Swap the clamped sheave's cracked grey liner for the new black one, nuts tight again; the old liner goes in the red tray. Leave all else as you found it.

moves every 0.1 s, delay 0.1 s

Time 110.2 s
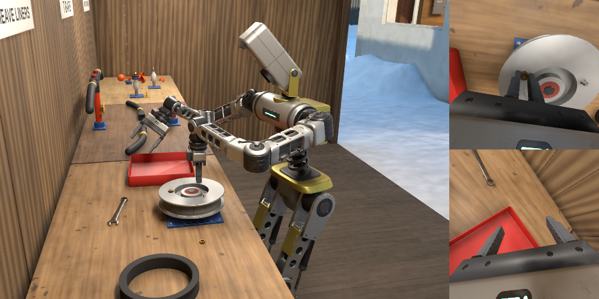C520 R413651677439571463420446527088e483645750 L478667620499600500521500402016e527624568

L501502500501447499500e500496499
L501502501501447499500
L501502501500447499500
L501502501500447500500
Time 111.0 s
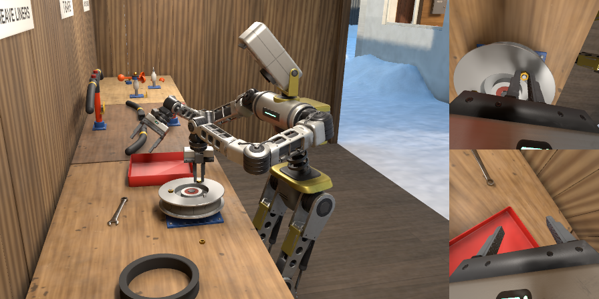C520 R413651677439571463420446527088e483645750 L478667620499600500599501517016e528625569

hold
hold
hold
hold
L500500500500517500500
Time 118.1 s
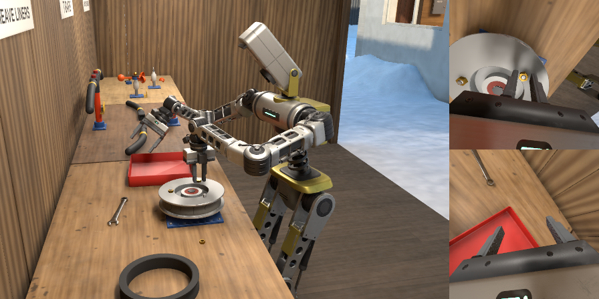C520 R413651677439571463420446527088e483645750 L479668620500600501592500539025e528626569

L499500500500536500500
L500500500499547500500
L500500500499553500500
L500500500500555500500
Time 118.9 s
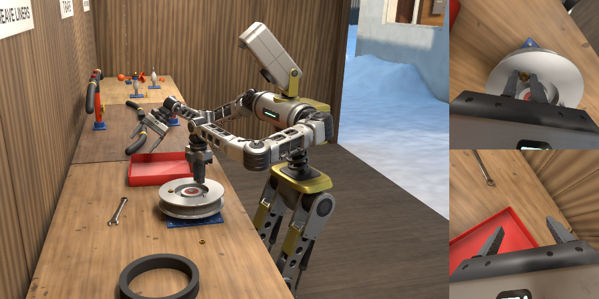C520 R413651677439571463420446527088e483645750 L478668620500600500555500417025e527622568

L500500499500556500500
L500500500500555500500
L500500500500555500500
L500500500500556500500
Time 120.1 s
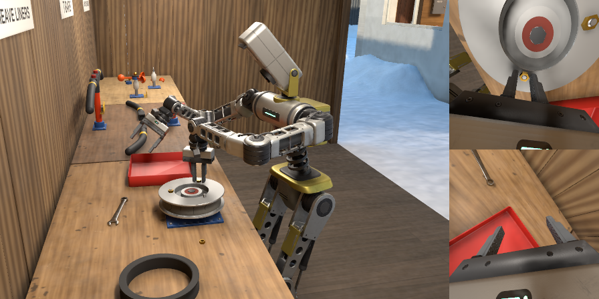C520 R413651677439571463420446527088e483645750 L478668620500600501406500535025e527617567

L500500500500555501500
L500500500500556500500
L500500500500555500500
L500500500500550500500
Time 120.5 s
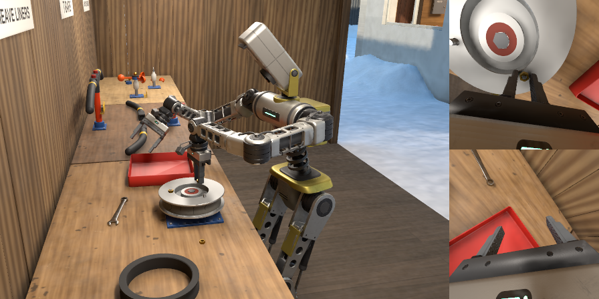C520 R413651677439571463420446527088e483645750 L478668620500600501463499593025e527616567

L500500500500542500500
L500500500500525500500
hold
hold
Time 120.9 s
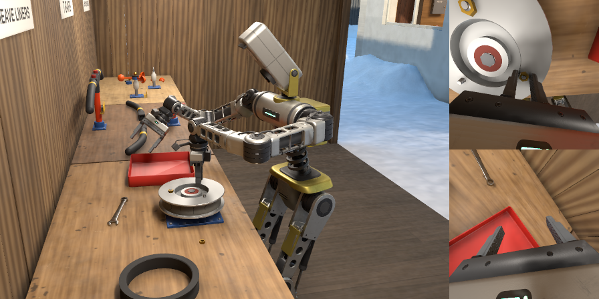C520 R413651677439571463420446527088e483645750 L478668620500600501512499599025e527615567

L500500500500500500483
hold
hold
hold
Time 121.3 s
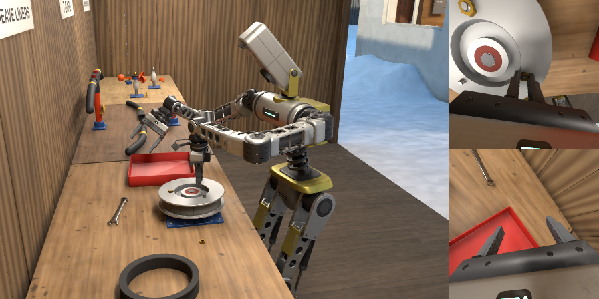C520 R413651677439571463420446527088e483645750 L478668620500600501513499599016e527615567

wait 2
L500500500500482500500
L500499500500464500500
L500499500500455500500
L500499500500451500500
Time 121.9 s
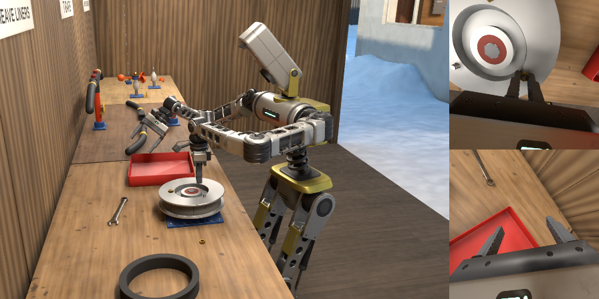C520 R413651677439571463420446527088e483645750 L478668620500600500478500598016e527616567

L500499500500449500500
L500499500500449500500
L500499500500449500500
L500499500500449500500
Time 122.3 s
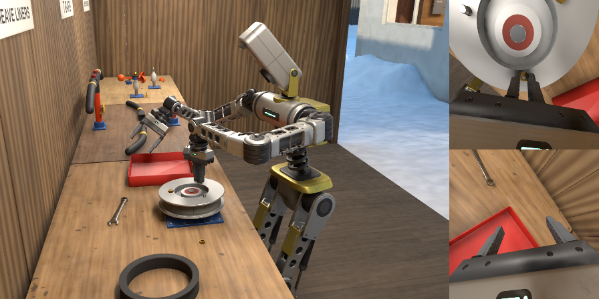C520 R413651677439571463420446527088e483645750 L478668620500600500417500555016e527616567

L500499500500449500500
L501500500500449500500
L501500500500449499500
L501500500501449499500
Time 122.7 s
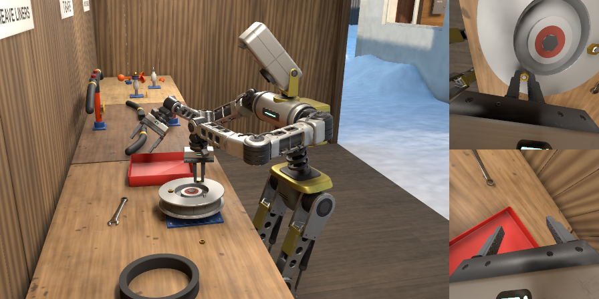C520 R413651677439571463420446527088e483645750 L478668620500600500402500482016e527617567

L501500500500449500500
L501500500500449500500
L501500500500449500500
L501500500500449499500
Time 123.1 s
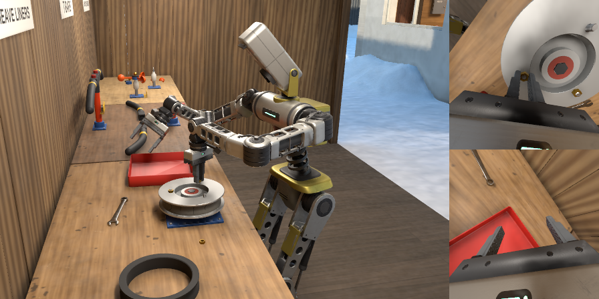C520 R413651677440571463420446527088e483645750 L478667620499600500442500419016e527618567

L501500500501449499500e501506500
L501499500500449500500
L501499500500449500500
L501499500501449499500
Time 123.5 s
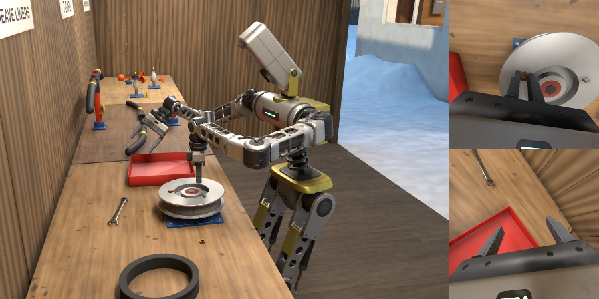C520 R413651677440571463420446527088e483645750 L478667620500600500515500401016e527620567

L501499500500449499500
L501499500500449500500
L501499501500449500500
L501499501500449499500
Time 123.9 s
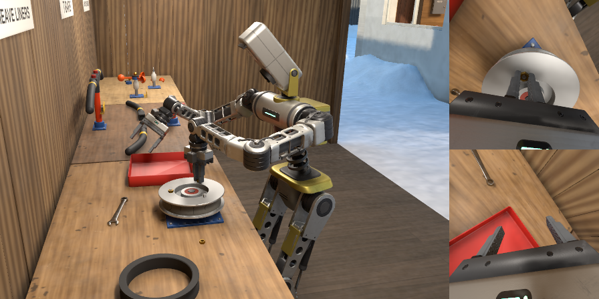C520 R413651677440571463420446527088e483645750 L478667620500600500579500439016e527622568

L501499501501450500500
L501499501500450500500
L501499501500453499500e500509503
L501499501501459500510
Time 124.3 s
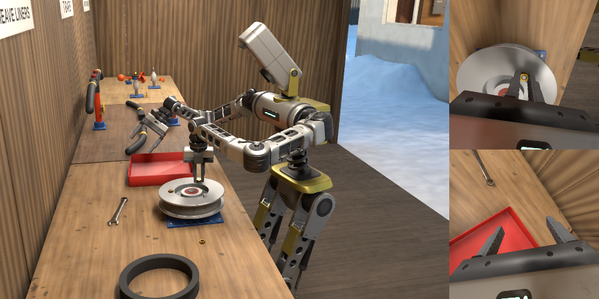C520 R413651677440571463420446527088e483645750 L478667620500600500599500510016e528623568

L501500501500475500509
L500500500
hold
hold
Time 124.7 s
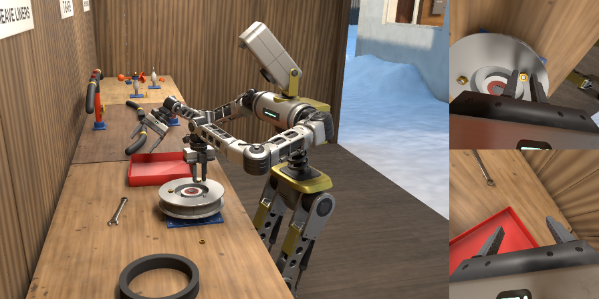C520 R413651677439571463420446527088e483645750 L478667620500600500592500539025e528626569

hold
L500500500501518500500
L500500500500536500500
L500500500500547500500
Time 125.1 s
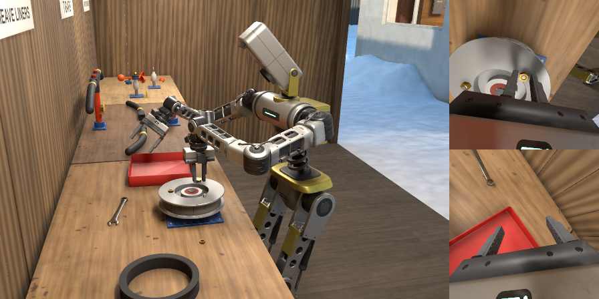C520 R413651677439571463420446527088e483645750 L478667620500600501598500522025e528625569

L500500500500552500500
L500500500500555500500
L500500500500556500500
L500500500500556500500
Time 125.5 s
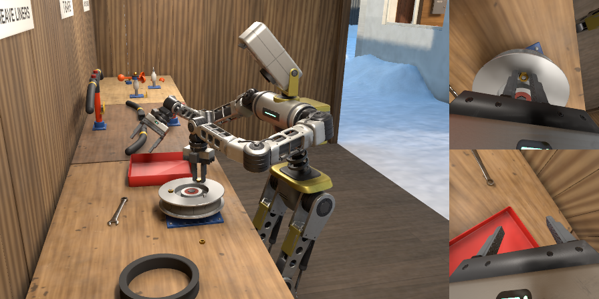C520 R413651677439571463420446527088e483645750 L478667620500600500584500446025e527623568

L500500500500555500500
L500500500500555501500
L500499500500556501500
L500500500500556500500
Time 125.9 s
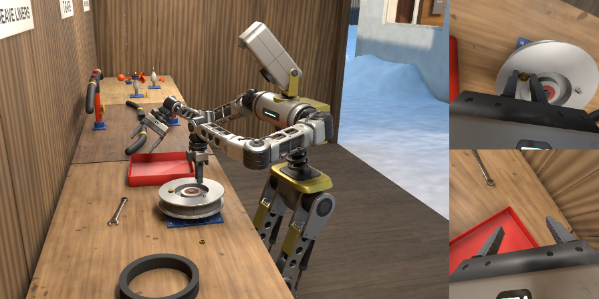C520 R413651677439571463420446527088e483645750 L478667620500600500517500401025e527621568

L500500500500556500500
L500500500500556500500
L500500500500555500500
L500500500500555500500
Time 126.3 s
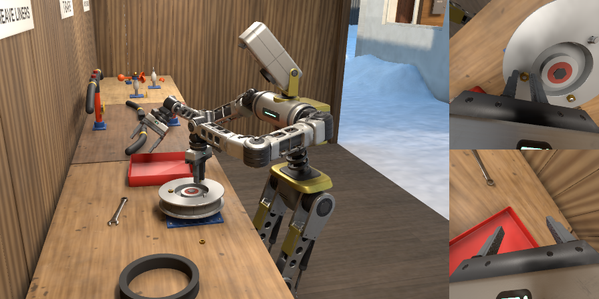C520 R413651677439571463420446527088e483645750 L478667620500600500438500422025e527619567

L500500500500556500500
L500500499500556500500
L500500500500555500500
L500500500500555500500
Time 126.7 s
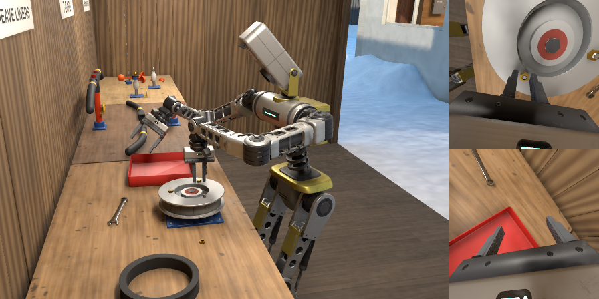C520 R413651677439571463420446527088e483645750 L478667620500600500400500494025e527617567

L500500500500556500500
L500500500500556500500
L500500500500556500500
L500499500500556500500
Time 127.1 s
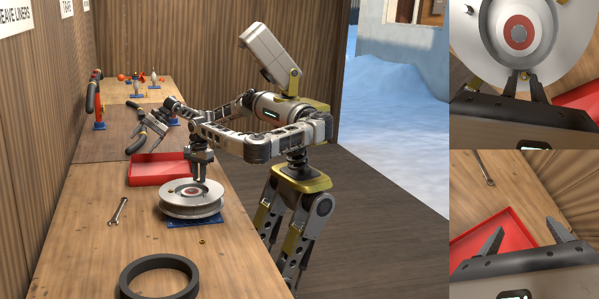C520 R413651677439571463420446527088e483645750 L478667620500600500428500570025e527616567

L500499500500555500500
L500500500500550500500
L500500500500541500500
L500500500500524500500
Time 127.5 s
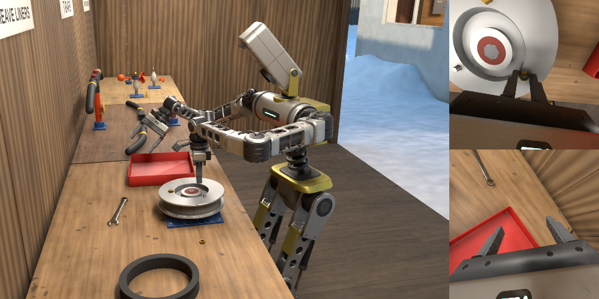C520 R413651677439571463420446527088e483645750 L478667620500600500498500600025e527615567

L500500500500509500500
hold
L500500500500499500483
hold
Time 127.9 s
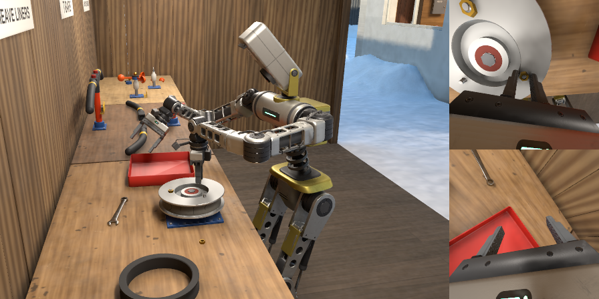C520 R413651677439571463420446527088e483645750 L478667620500600500513500599020e527615567

hold
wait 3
L500500500500483500500
L500500500500465500500
L500500500500453500500
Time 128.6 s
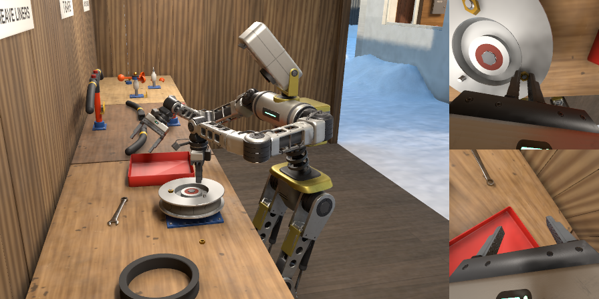C520 R413651677439571463420446527088e483645750 L478667620500600500502500600016e527615567

L500500500500447500500
L500500500500445500500
L500500500501445500500
L500500500501445500500
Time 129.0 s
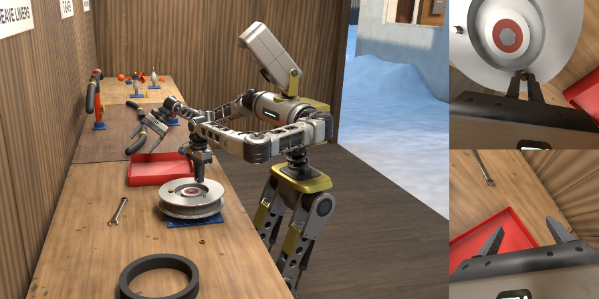C520 R413651677439571463420446527088e483645750 L478667620500600500433500574016e527616567

L500500500500444500500
L500500500500444500500
L501500500500445500500
L501500499500445500500
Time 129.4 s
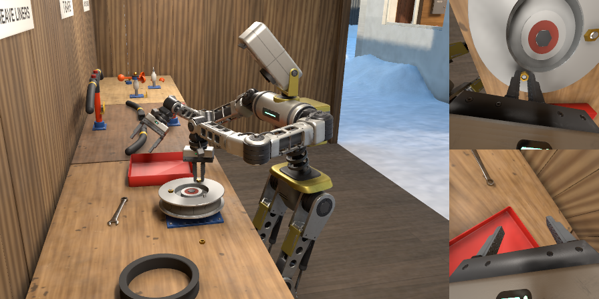C520 R413651677439571463420446527088e483645750 L478667620500600500400500499016e527617567

L501500500500444499500
L501500500500444499500
L501500500500445500500
L501500500500445500500
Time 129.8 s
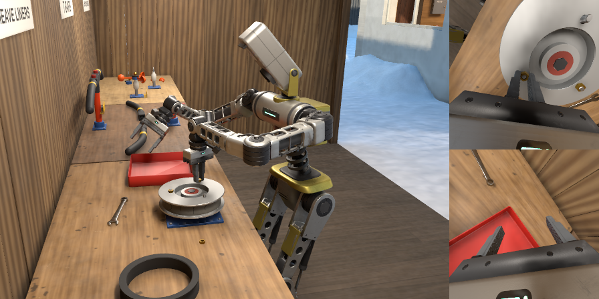C520 R413651677439571463420446527088e483645750 L478667620500600500433500425016e527618567

L501500500501444500500e501508500
L501500500501444500500
L501500500500445499500
L501500500500445499500
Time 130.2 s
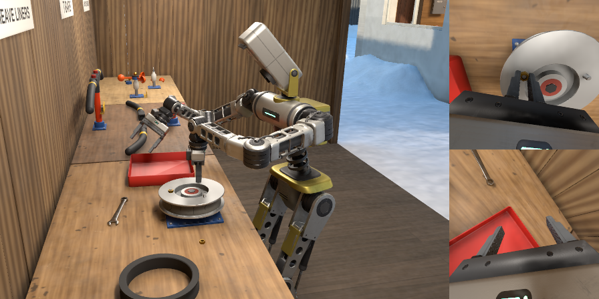C520 R413651677440571463420446527088e483645750 L478667620499600500511500401016e527620567

L501500500501444500500
L501500500501444500500
L501500501500445499500
L501500501500445499500
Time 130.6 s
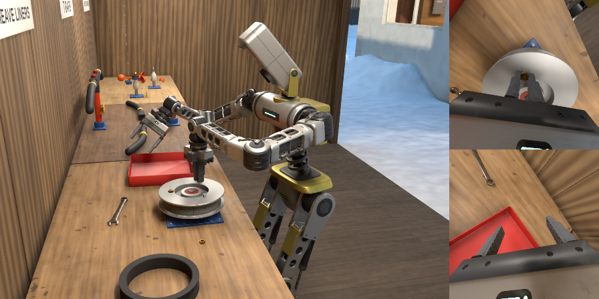C520 R413651677439571463420446527088e483645750 L478667620499600500581501441016e528622568

L501500501501445500500
L501500501500450500500
L501500501500458499510
L501500501501475499509
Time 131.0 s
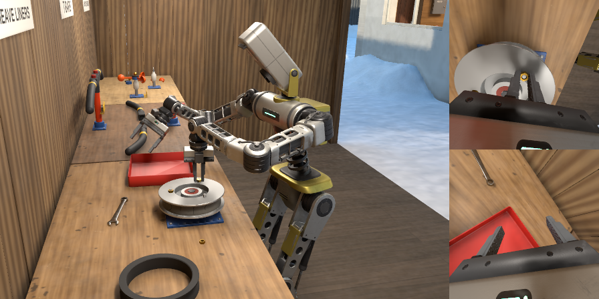C520 R413651677440571463420446527088e483645750 L478667620500600500599501517016e527624568

hold
hold
hold
hold
L499500500500518501500
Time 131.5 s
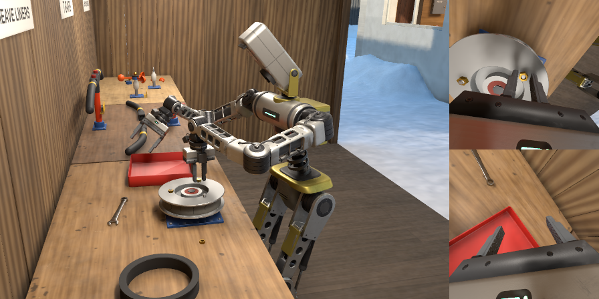C520 R413651677439571463420446527088e483645750 L479667620500600501592499538025e528625568

L499500500500536501500
L500500500500547500500
L500500500500552500500
L500500500500555500500
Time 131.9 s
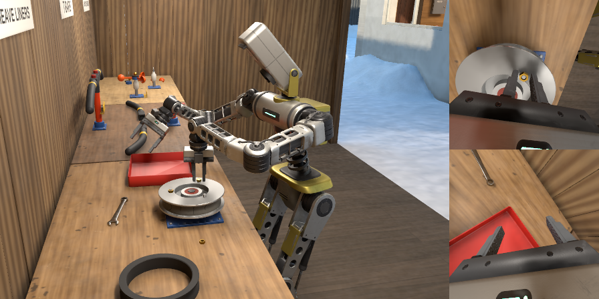C520 R413651677439571463420446527088e483645750 L478667620500600501600500494025e527623568

L500500500500556501500
L500500500500556501500
L500500500500555500500
L500500500500555500500
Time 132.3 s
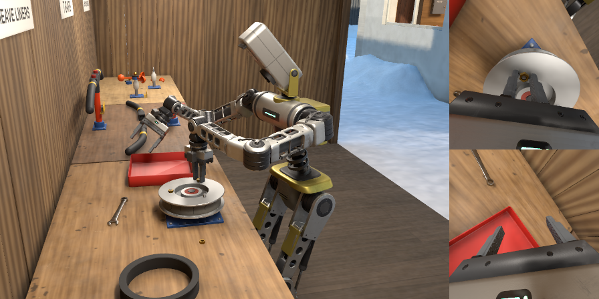C520 R413651677439571463420446527088e483645750 L478667620500600501563501422025e527621568

L500500500500556501500
L500500499500556501500
L500500500500556500500
L500500500500556500500
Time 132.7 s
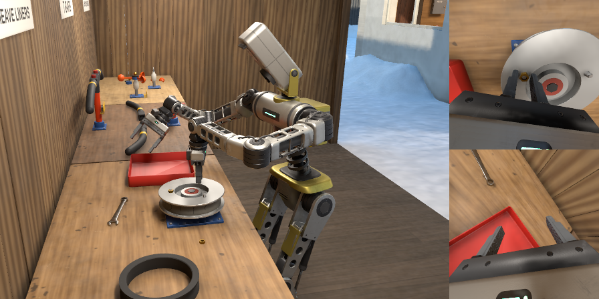C520 R413651677439571463420446527088e483645750 L478667620500600501484501401025e527619567

L500500500500555500500
L500500500500555500500
L500500500500556501500
L500500500500556501500
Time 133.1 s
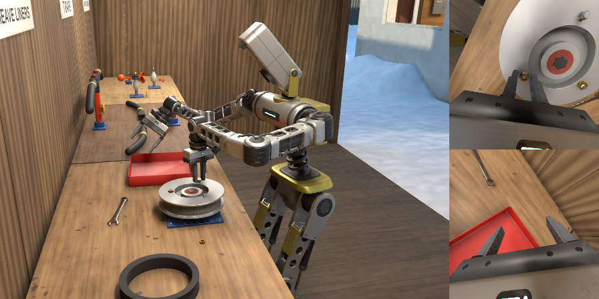C520 R413651677439571463420446527088e483645750 L478667620500600500416501445025e527618567

L500500500500556500500
L500500500500555500500
L500500500500555500500
L500500500500556500500
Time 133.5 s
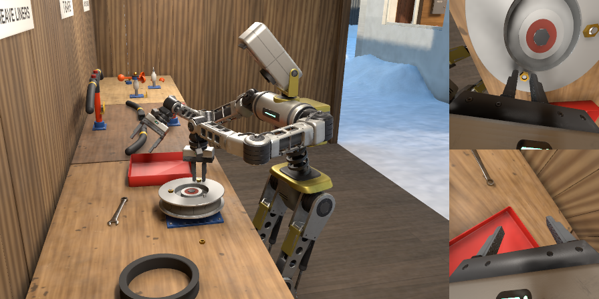C520 R413651677439571463420446527088e483645750 L478667620500600500403500526025e527617567

L500500500500556500500
L500500500500556500500
L500500500500555500500
L500500500500550500500
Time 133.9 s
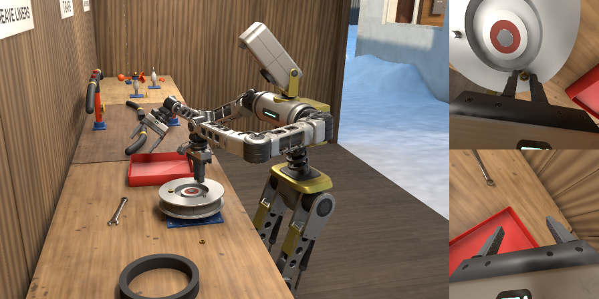C520 R413651677439571463420446527088e483645750 L478667620500600500455500589025e527616567

L500500500500541500500
L500500500500524500500
L500500500500509500500
hold
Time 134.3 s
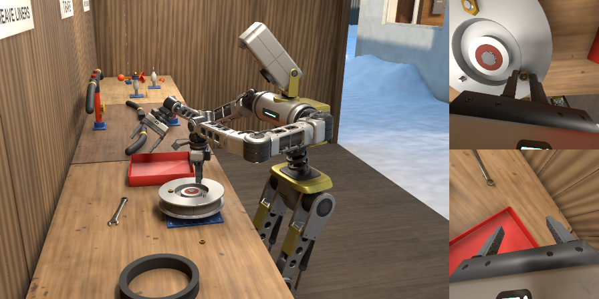C520 R413651677439571463420446527088e483645750 L478667620500600500512500599025e527615567

L500500500500500500483
hold
hold
hold
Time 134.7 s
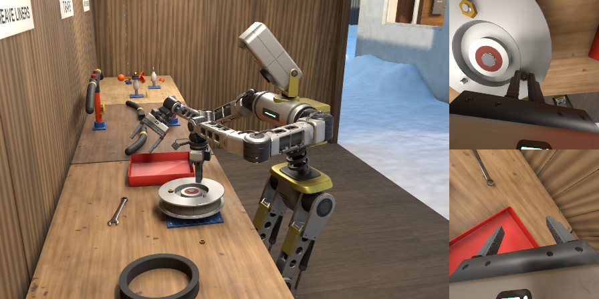C520 R413651677439571463420446527088e483645750 L478667620500600500514500599016e527615567

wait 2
L500500500500482500500
L500500500500464500500
L500500500500454500500
L500500500500450500500
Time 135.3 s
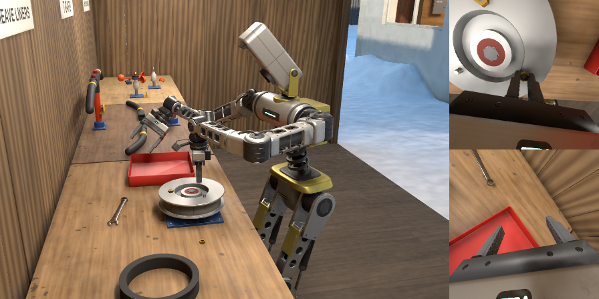C520 R413651677439571463420446527088e483645750 L478667620500600500487500599016e527615567

L500500500500449500500
L500500500500448500500
L500500500500448500500
L500500500500448500500
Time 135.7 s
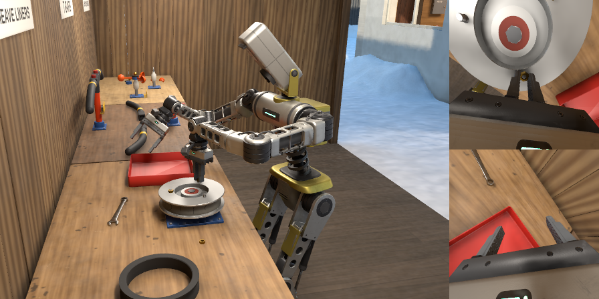C520 R413651677439571463420446527088e483645750 L478667620500600500422500563016e527616567

L500500500500448500500
L501500500500448500500
L501500500500447500500
L501500500500447499500
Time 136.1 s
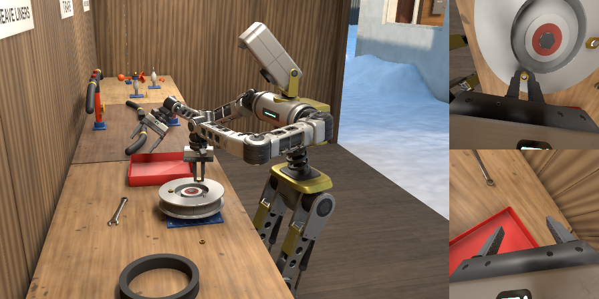C520 R413651677439571463420446527088e483645750 L478667620500600500401500490016e527617567

L501499500500448499500
L501499500500448500500
L501499500500448500500
L501499500501448499500e500506501
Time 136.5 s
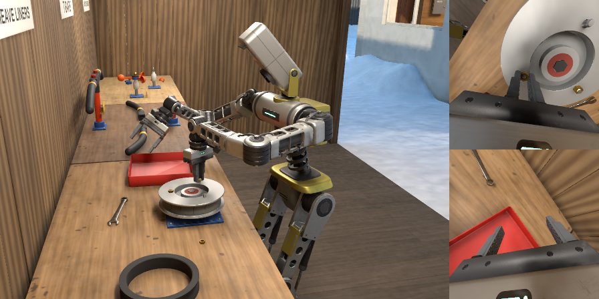C520 R413651677440571463420446527088e483645750 L478667620500600500437500422016e527618567

L501499500501448500500
L501499500500448500500
L501499500500448499500
L501499500500448499500
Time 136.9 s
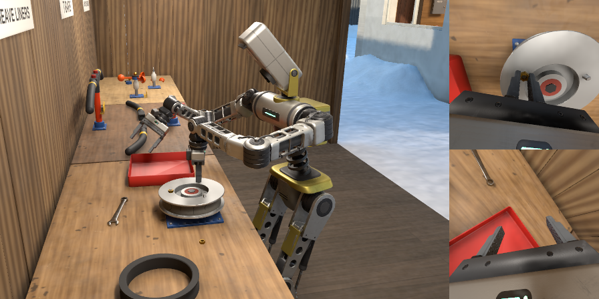C520 R413651677440571463420446527088e483645750 L478667620499600500511500401016e527620567

L501499500500448499500
L501499500500448500500
L501499501500447500500
L501499501501448499500
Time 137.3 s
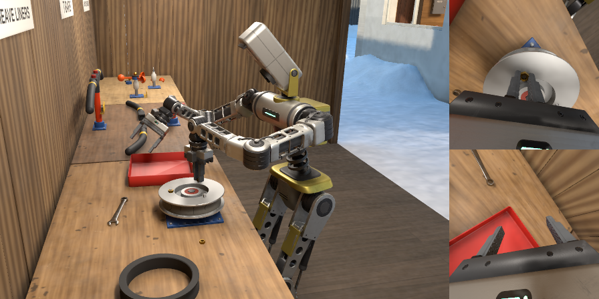C520 R413651677440571463420446527088e483645750 L478667620500600500578500437016e527621568

L501499501501452500500
L501499501500459500500
L501499500500476499500
L500498500500492499500
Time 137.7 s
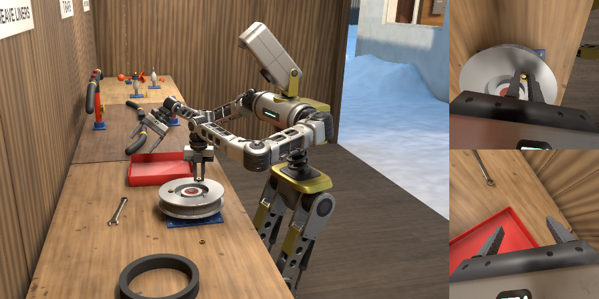C520 R413651677439571463420446527088e483645750 L478666620499600500600501503016e527623568

L500498501
hold
hold
L502489495501504500500
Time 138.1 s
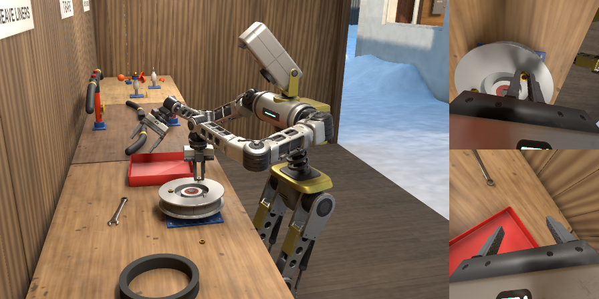C520 R413651677439571463420446527088e483645750 L478666620500600500599500511016e527622568

L504481488501510501500e506485489
L509486472500521501500e516483478
L514495458500533500500
L516499451500539500500
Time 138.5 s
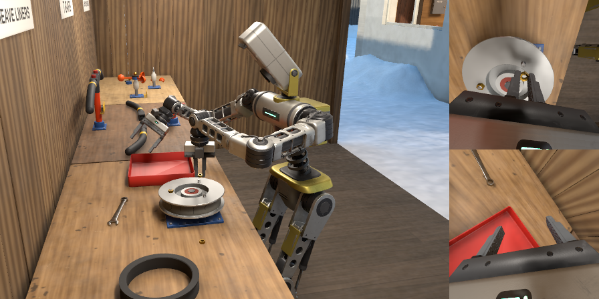C520 R413651677439571463420446527088e483645750 L480660614499600500600501494016e531618563

L517500450500540500500
L517501450499540500500
L517501450499541500500
L516501450500541500500
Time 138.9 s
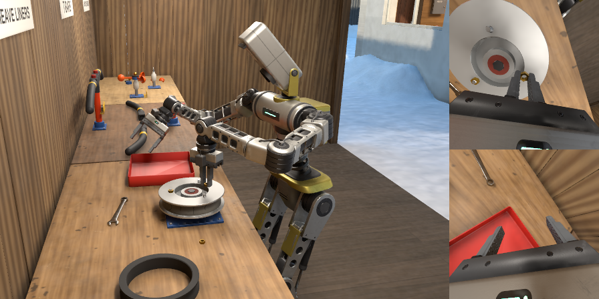C520 R413651677440571463420446527088e483645750 L487660592499600501579501439016e545617550

L516500450500541500500
L516501450499540500500
L516504452499539500500
L514516459500534500500
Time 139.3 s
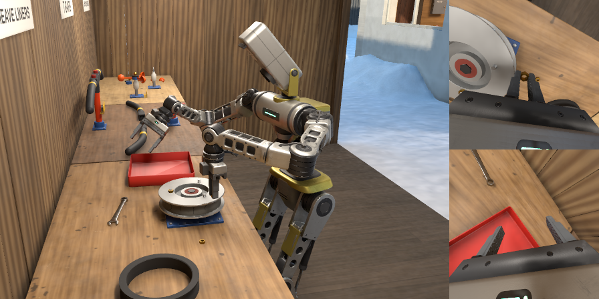C520 R413651677440571463420446527088e483645750 L494661570500600501530501405016e560616542

L510530469500527500500
L505543482499515500500
L502549494499506500500
L500546500
